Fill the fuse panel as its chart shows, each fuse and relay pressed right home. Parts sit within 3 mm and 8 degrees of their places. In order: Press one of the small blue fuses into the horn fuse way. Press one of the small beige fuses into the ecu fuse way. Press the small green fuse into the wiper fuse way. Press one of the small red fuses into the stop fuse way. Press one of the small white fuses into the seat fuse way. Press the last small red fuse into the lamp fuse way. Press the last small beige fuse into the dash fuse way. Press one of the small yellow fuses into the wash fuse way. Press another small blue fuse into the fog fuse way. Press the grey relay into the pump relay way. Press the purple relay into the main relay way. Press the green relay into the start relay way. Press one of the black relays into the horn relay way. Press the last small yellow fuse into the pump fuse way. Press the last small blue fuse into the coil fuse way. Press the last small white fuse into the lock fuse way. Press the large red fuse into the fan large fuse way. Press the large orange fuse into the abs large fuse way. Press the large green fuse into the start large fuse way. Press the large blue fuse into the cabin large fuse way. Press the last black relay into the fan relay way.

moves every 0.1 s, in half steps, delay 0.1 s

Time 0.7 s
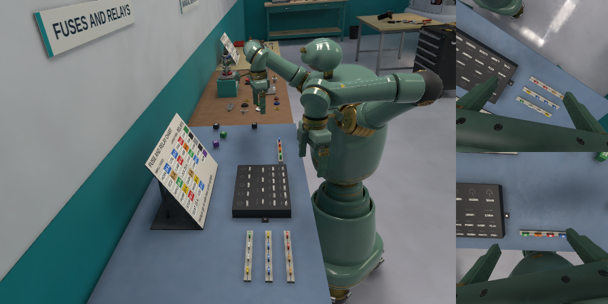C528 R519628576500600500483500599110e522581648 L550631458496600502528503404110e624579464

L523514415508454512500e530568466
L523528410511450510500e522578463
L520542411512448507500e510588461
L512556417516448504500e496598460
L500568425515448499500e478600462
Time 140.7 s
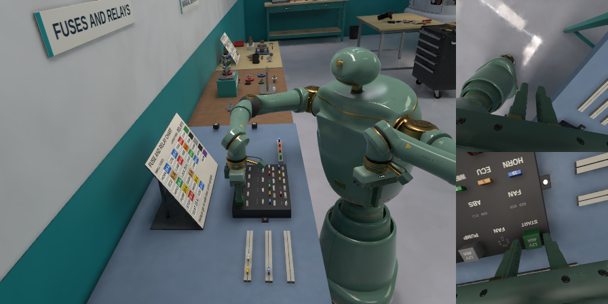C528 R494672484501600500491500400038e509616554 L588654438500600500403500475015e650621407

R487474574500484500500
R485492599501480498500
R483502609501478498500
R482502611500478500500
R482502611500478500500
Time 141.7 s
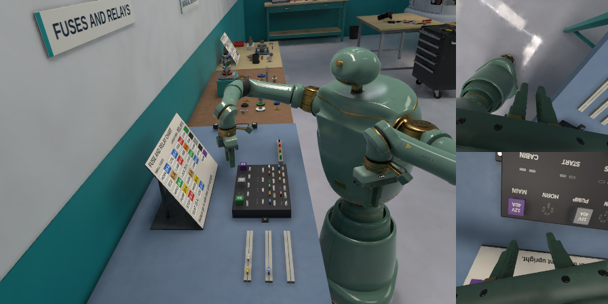C528 R485668540501600500531500405048e504611609 L588654438500600500403500475015e650621407

R482502611500478500500
R482502611502478501500
R482502611503478499500
R482502611503478499500
R481502610502478501500
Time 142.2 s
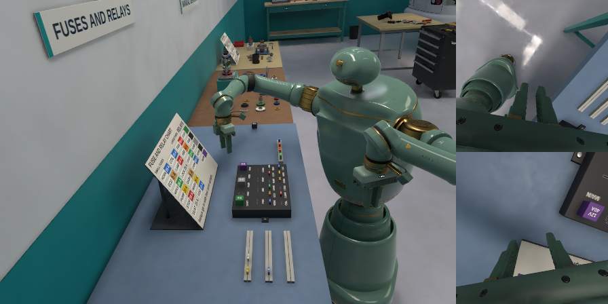C528 R481668567501600500548499412048e512613629 L588654438500600500403500475015e650621407

R481502610502478501500
R482502611502478501500
R482502611500478500500
R482502611501476498500
R482502611503476499500
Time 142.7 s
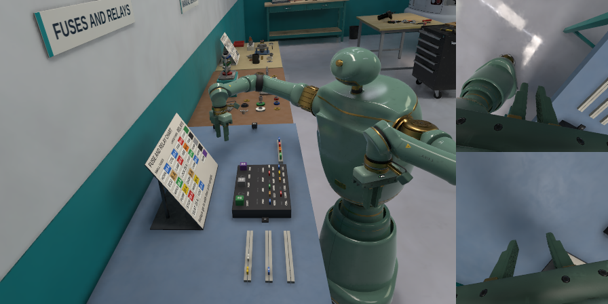C528 R477669596500600499565499424048e526620646 L588654438500600500403500475015e650621407

R482502611502478501500
R481502610502478501500
R482502611502478501500
R482502611502478501500
R482502611502478501500
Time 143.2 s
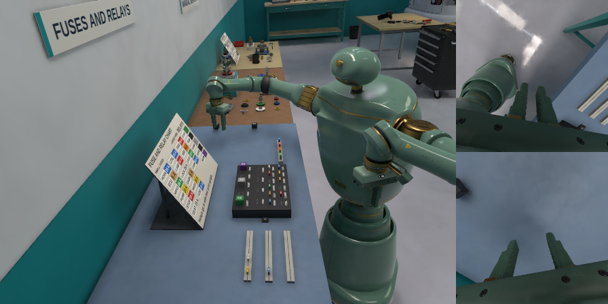C528 R472669629500600499581499442048e537628655 L588654438500600500403500475015e650621407

R482502611502478501500
R482502611502478501500e504504500
R481504610502478501500e497502497
R482516600502480501500e492498493
R487530587502482501500
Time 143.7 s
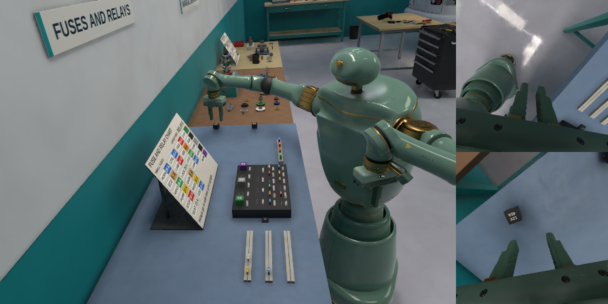C528 R467671657500600498591499459048e538628656 L588654438500600500403500475015e650621407

R492538555504488501500
R497540525
R499524508
hold
R502500501
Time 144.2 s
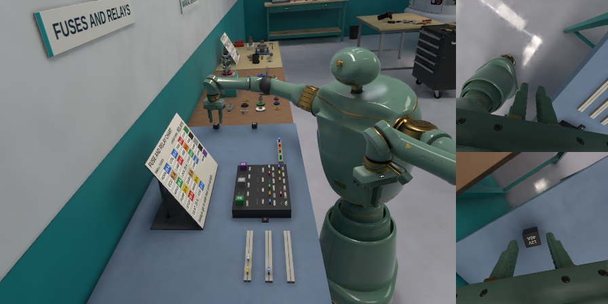C528 R466678665500600500593500464048e537628655 L588654438500600500403500475015e650621407

hold
R500504500
R500522500500498500500
R499540502500496500490
R501534503500496500500
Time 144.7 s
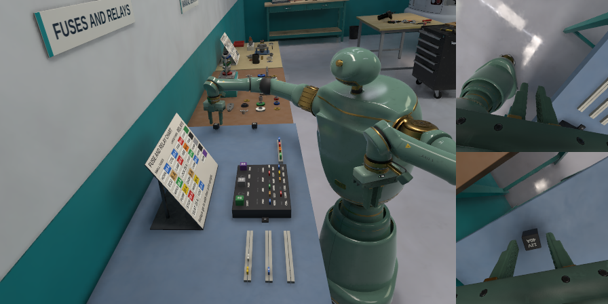C528 R466683665500600500594500465038e538629656 L588654438500600500403500475015e650621407

R502516501
hold
hold
R500500500500500500462
hold
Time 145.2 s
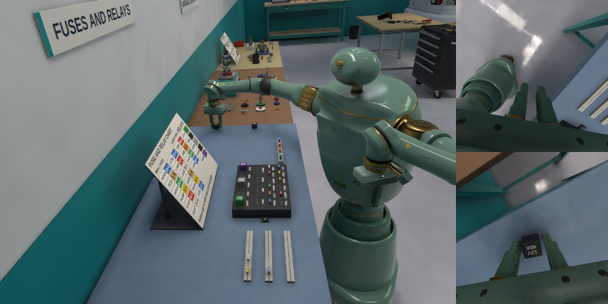C528 R466685665500600500594500466027e538629656 L588654438500600500403500475015e650621407

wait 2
R500496500
R500486500
R502470501
R503446497
R505428487500504500500
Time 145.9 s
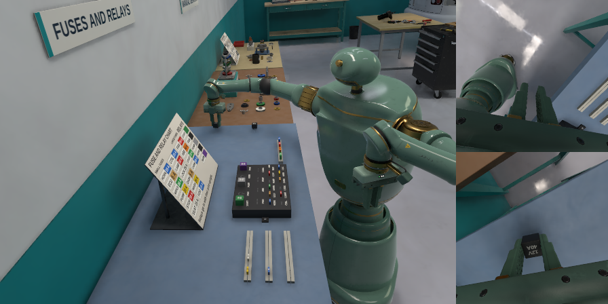C528 R466682665500600500594500466027e538629656 L588654438500600500403500475015e650621407

R510426461500512500500
R516434433500518500500
R523456410501524498500
R526480396499528497500e504508500
R528496391498530499500e501508498
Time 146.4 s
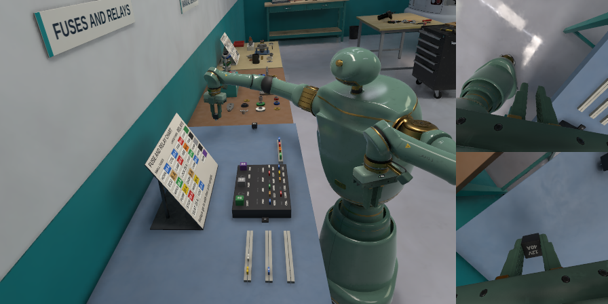C528 R469666652499600501589501455027e539628657 L588654438500600500403500475015e650621407

R528500391498530499500e496502494
R528498391498530499500e488494491
R528498391498530499500e483490489
R528500391498530499500
R528500391498530499500
